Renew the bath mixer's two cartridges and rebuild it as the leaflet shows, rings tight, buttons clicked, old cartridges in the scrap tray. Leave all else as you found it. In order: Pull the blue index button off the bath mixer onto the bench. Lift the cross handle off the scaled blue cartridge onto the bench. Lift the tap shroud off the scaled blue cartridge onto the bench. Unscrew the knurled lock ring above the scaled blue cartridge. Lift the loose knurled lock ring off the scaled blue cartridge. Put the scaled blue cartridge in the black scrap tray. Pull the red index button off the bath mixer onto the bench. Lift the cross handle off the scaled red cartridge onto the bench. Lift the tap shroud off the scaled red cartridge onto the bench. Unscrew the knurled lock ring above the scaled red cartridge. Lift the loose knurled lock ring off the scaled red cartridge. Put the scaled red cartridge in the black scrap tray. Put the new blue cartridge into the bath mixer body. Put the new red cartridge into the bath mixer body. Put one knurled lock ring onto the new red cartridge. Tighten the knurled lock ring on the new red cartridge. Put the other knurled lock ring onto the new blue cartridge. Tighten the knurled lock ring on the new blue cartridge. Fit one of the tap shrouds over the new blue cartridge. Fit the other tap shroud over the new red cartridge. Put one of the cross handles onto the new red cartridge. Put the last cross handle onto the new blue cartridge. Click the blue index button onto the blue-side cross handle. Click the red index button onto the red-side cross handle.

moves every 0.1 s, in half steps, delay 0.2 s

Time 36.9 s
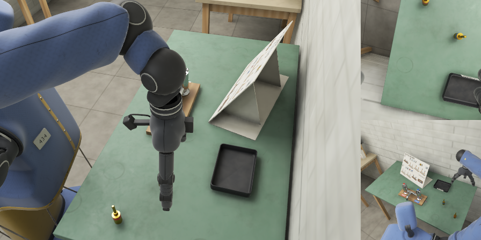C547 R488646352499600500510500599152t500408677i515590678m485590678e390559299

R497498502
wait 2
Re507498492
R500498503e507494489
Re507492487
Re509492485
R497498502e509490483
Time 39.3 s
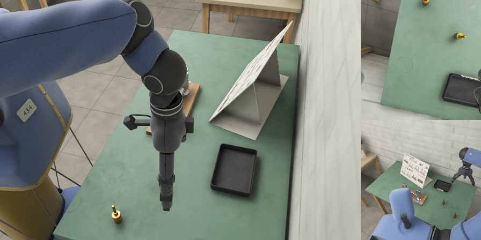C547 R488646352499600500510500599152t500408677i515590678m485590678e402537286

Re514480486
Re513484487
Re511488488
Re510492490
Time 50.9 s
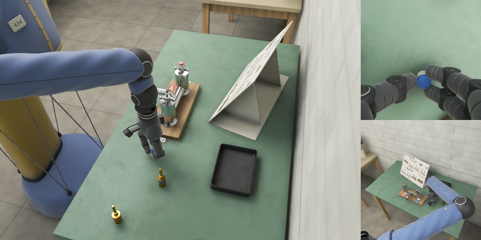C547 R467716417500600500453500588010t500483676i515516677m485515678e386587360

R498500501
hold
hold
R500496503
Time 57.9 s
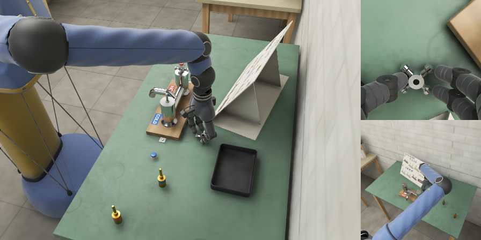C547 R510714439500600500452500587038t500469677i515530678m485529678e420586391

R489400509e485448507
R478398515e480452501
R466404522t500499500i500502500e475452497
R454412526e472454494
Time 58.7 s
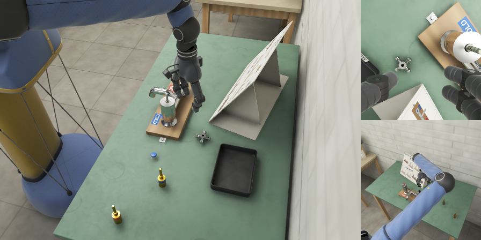C547 R495677447501600500452501588063t500457677i515542678m485542678e407565388

R433530541e495520481
R454564529501502502500e509536485
R477576516e515542490
R491566507501500502500
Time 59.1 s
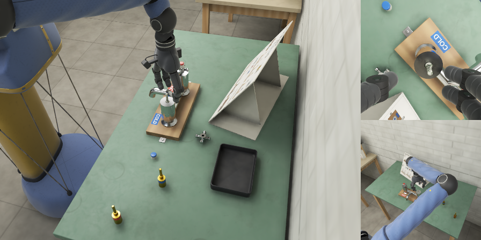C547 R481682455501600499453501588063t500457677i515542678m485542678e405566385

R495550504
R497530502
R497514502
R497502502
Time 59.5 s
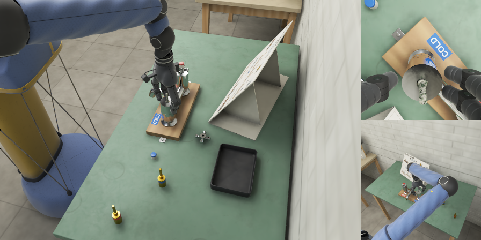C547 R480694456500600500453500588063t500457677i515542678m485542678e408573384

hold
hold
Rt500509500i500492500m500491500
Rt500503500i500498500m500498500
Rt500512497i500491498m500491498
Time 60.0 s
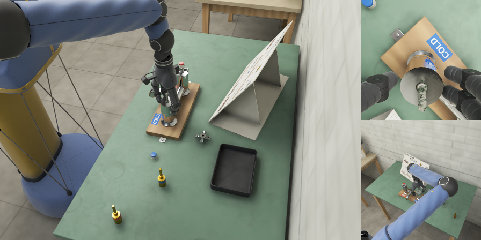C547 R480695456500600500453500588059t500459677i515540678m485540678e408573384

Rt500506500i500495500m500494500
Rt500500501m500495500
Rt500504500i500497500m500497500
Rt500516495i500489497m500490497
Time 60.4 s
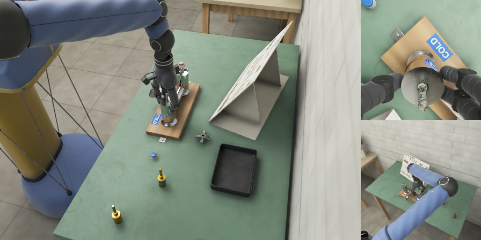C547 R480695456500600500453500588048t500464677i515535678m485534678e408573384

Rt500526491i500482495m500483495
R498488501t500526490i500481494m500482494
R497472502t500527490i500478494m500480494
R498448504
R498422504t500526491e484462505
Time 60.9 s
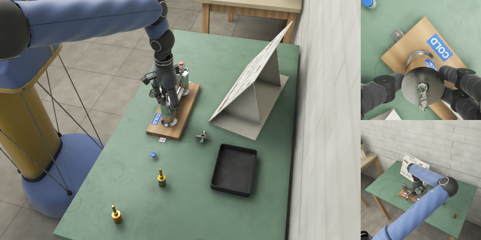C547 R480693456500600500453500588043t500467676i515534678m485533677e407572383

R500408503e479454506
R500406503e479454509
R490426497e475458504
R473456488e468458498
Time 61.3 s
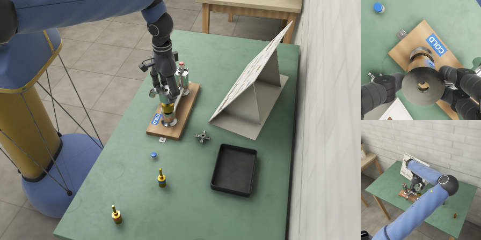C547 R480677456500600500453500588043t500467676i515534678m485533677e402562385

R453490476e458474480
R436520464e454504458
R428540460e455528444
R428552460e458536444
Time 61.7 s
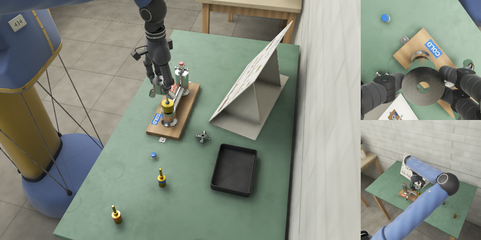C547 R472670452500600500453500588043t500467676i515534678m485533677e393557380

R433560464e463540447
R437566469e470552450
R445572472e476564450
R453580476
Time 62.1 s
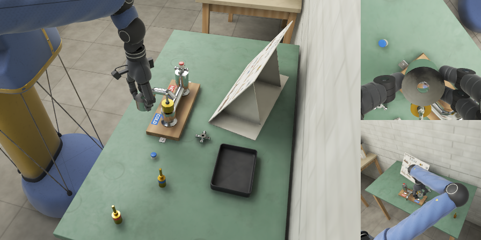C547 R457683443500600500453500588043t500467676i515534678m485533677e384565368

R462586481
R474586490
R486576496e511544488
R494560499e512532496
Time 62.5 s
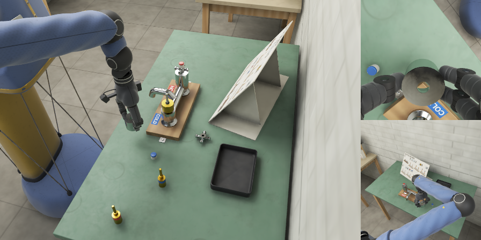C547 R448702438500600500453500588043t500467676i515534678m485533677e383579361

R498540501
R497528502
R497514502
hold
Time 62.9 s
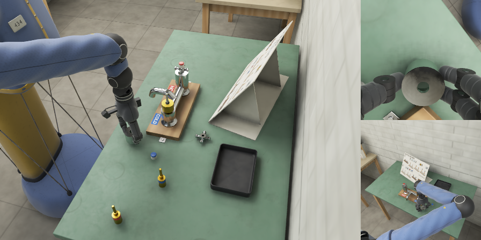C547 R447715437500600500453500588043t500467676i515534678m485533677e386584361

hold
hold
R500500503t500514497i500489498m500490498
Rt500501500i500499500m500499500
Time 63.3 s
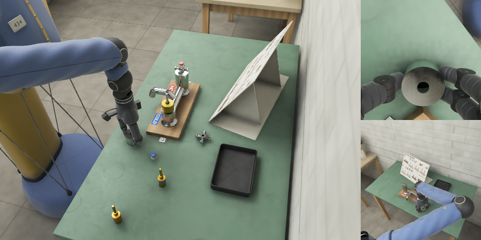C547 R447716437500600500453500588043t500467676i515534678m485533677e386584361

R498498501499502498500t500499500i500501500m500501500
R498496501499504498500t500498499i500503500m500503500
R498482501500506500500t500497500i500503500m500504500
R500460503500512500500t500495500i500505500m500505500
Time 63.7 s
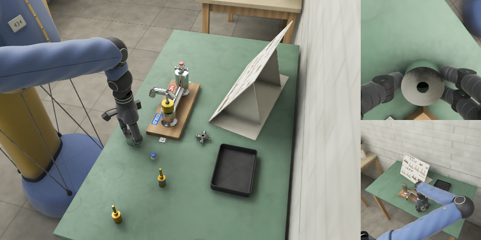C547 R447716437500600500454500589048t500465676i515536678m485535678e386584361

R500432503500534500500t500494500m500504500e480470498
R502410506500556500500t500496500i500502500e477460500
R512402511500568500500e485460507
R524402517500572503500e498458517
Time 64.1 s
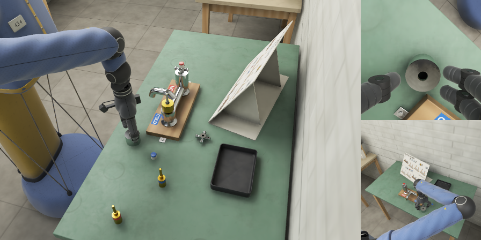C547 R447703437501600500478500598058t500459676i515540678m485539678e382578361

R540406527501574502500m500501500e514460527
R553416534500574500500e529464536
R562430543500572503500e541446554
R571442548501572502500e547444565
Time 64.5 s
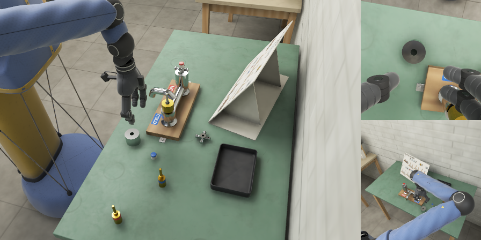C547 R456683442501600500534500594059t500459676i515540678m485540678e384568367

R578462550500572500500e559472561
R578490550500572500500e567506552
R564532541500570500500e566534537
R545566528500568497500e556554519
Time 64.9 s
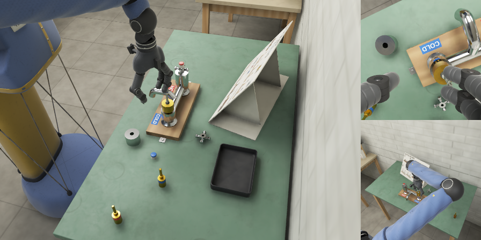C547 R473675453499600500579501562059t500459676i515540678m485540678e397561381

R521576514500562497500e538558500
R502568506500550497500e522550493
R495552504500528497500
R497532502500510497500
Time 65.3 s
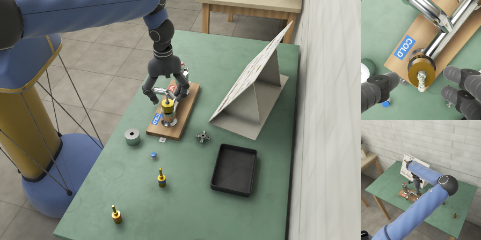C547 R479691456499600500598501520059t500459676i515540678m485540678e407571384

R497516502
hold
hold
hold
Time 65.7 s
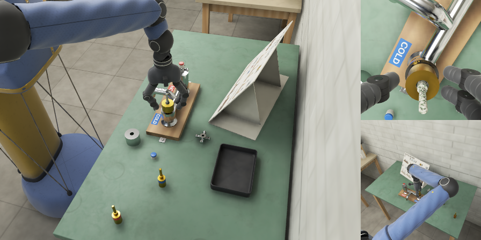C547 R479695456500600500599500515059t500459676i515540678m485540678e407574383

Rt500508501i500492501m500492501
Rt500511501i500488501m500489501
Rt500511500i500488500m500488500
Rt500503499i500497499m500497499
Rt500511497i500491498m500491498
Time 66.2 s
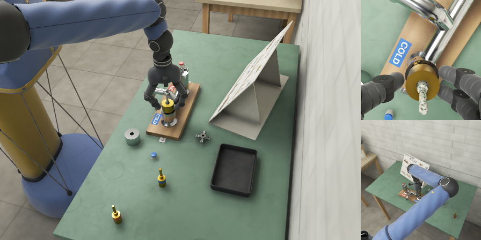C547 R479695456500600500599500515039t500469677i515530679m485531678e407574383

Rt500520493i500484495m500484495
Rt500527490i500479493m500479493
hold
R500496503500478500500i500480493m500480493
R500494500500440500500
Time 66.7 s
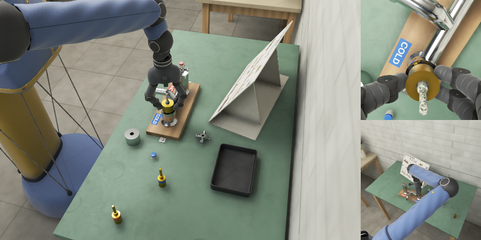C547 R479696456500600500599500515033t500472676i515527678m485528677e407574383

R500494500498414501500m500480494e500482510
R500494500497408500500
R501494502499406498500e499480511
R501494502500406500500
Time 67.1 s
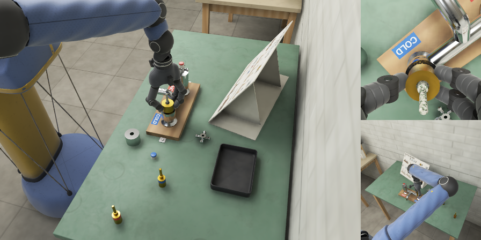C547 R479696456500600500575500566033t500472676i515527677m485527677e407571384

R501494502500406500500e500478513
R501494502499406498500
R501496502499406498500
R502494503500406500500e501476517
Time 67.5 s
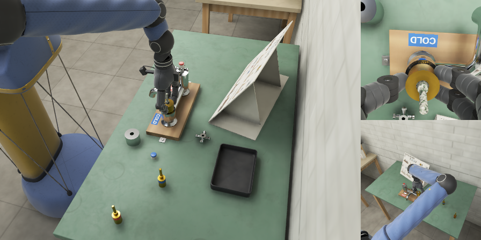C547 R479696456500600500512500599033t500472676i515527677m485527677e407566387

R502494503499406498500
R502494503499406498500
R502494503497408500500e504482518
R502496506499408498500e503476523
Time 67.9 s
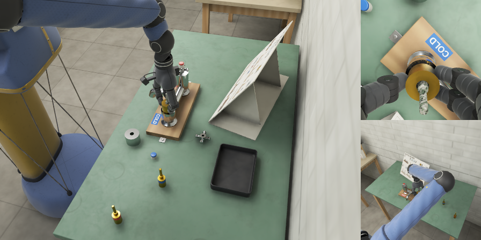C547 R480695456500600501443499582033t500472676i515527677m485527678e407561390

R502494506499404498500
R501494504499402498500
R502496506499402498500e502476522
R499494506499402498500
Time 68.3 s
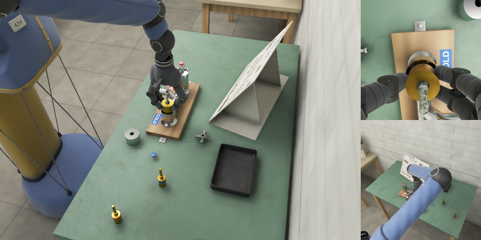C547 R480695456500600500403500523033t500472676i515527677m485527677e407555395

R499494506499402498500e502474524
R499496506500402500500
R499496506499402498500e500476526
R499494506500402497500
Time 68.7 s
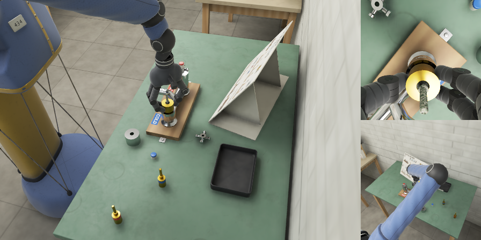C547 R480695456499600500413499450033t500473676i515528677m485528678e407549401

R498494507502402499500e500476526
R498496504500402500500
R498496504499402498500
R498494504500404497500
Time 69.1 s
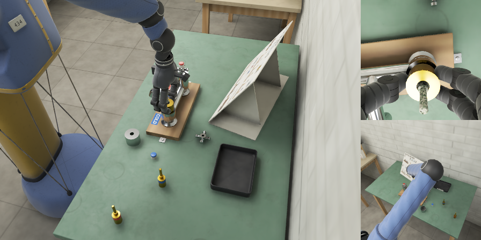C547 R480695457499600500471500404033t500473676i515528677m485528678e407542407

R498494504502406499500e499492508
R498496504500424500500e500502497
R500496503500462500500
hold
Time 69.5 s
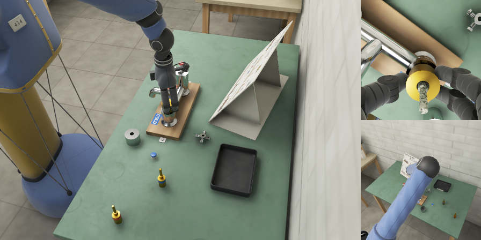C547 R479695457500600500538500407033t500473676i515528677m485528678e406539410

hold
Rt500520493i500484495m500483495e501512489
Rt500508498i500494499m500493499e501518479
R500496503502502499500t500499500i500501500m500501500e503522475
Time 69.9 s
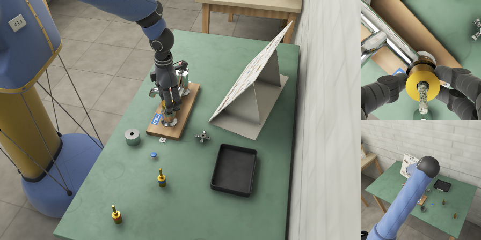C547 R479695457500600500542500409033t500472676i515528677m485528678e406540410

R501496504500510500500t500498500i500502500m500502500e504530469
R501498504500546500500t500497500i500503500m500503500e507566438
R500498503500582500500t500497500i500504500m500503500e506574434
R497498500500596500500
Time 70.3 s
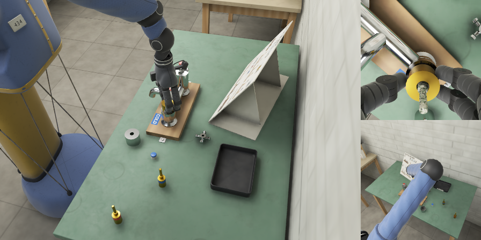C547 R480695457500600500528500404039t500470676i515530678m485532678e406548401

R498498501500598500500t500498500
R500496503500598500500t500498500m500501500e507532479
R500496503500598500500t500498500
R500498503500598500500
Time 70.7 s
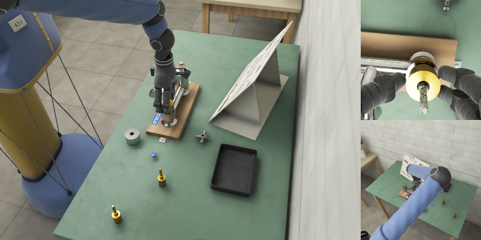C547 R480695457500600500455500411044t500467676i515533678m485533678e407556394

R500500500500598500500t500499500i500501500e505530483
R500498497500598500500
R498496501500598500500
R498498501500596500500e503528485
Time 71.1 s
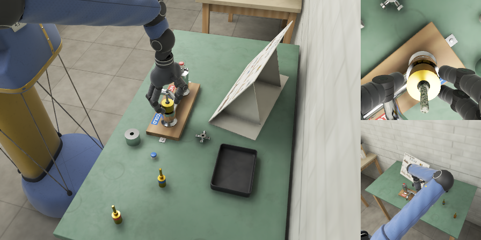C547 R480695456500600500406500466046t500465676i515534678m485533678e407562390

R498498501500594500500
R497498500500594500500e502524486
R497498500500594500500
R496498501500592500500
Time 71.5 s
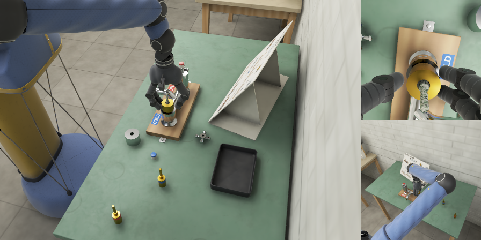C547 R480695456500600500407500538046t500465676i515534678m485533678e407568387

R497498502500592500500e503526488
R497496502501594502500
R496498501501594502500e501524489
R496498501500592500500
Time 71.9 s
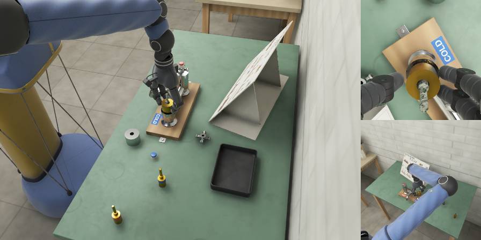C547 R480695456500600500456500590046t500465676i515534678m485533678e408573384

R497496502500592500500e503522490
R497496502500594500500
R497498502500594500500e503524490
R495498504500594500500
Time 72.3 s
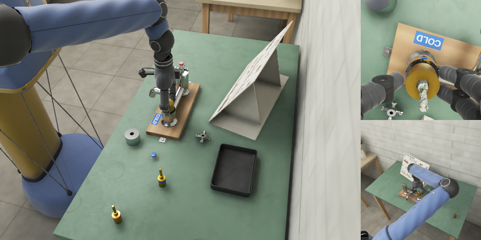C547 R480695456500600500526500597046t500465676i515534678m485533678e408577382

R495498504500592500500e502520493
R498498504500592500500
R498496504500594500500e502520493
R498498504500590500500
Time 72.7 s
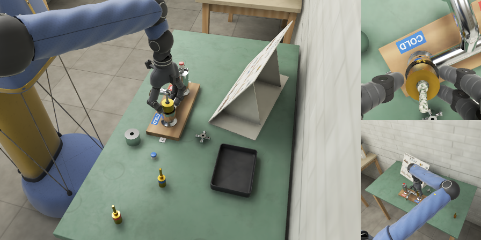C547 R479695456500600500583500556046t500465676i515534678m485533678e408581380

R498498504500556500500
R497498502500520500500
hold
R498496504
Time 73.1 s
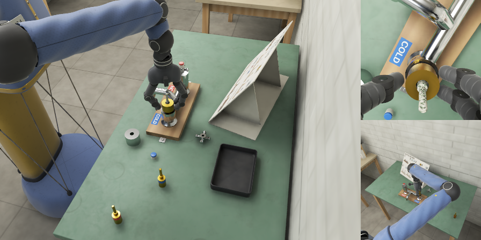C547 R479695456500600500599500515046t500465676i515534678m485533678e408584379

hold
hold
R498498501500498500500t500507500i500493500m500495500e497488502
Rt500509500i500490500e497480505
